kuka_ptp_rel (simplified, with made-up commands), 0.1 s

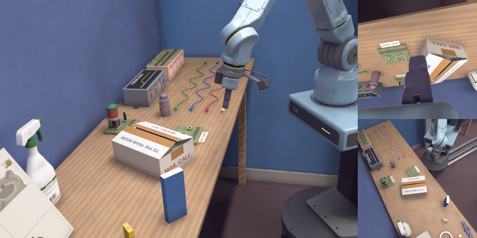R joints -15 26 7 109 -29 44 52, 534 144 176, 19 -8 -98, 48 88 2, 0. Torso joints 468. Base. Camera 928 1112 642, -23 -87 -44, -95 29 -8

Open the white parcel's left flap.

PTP_REL {A1 0.08, A2 2.37, A3 -1.88, A4 -3.31, A5 0.34, A6 -0.76, A7 2.97}
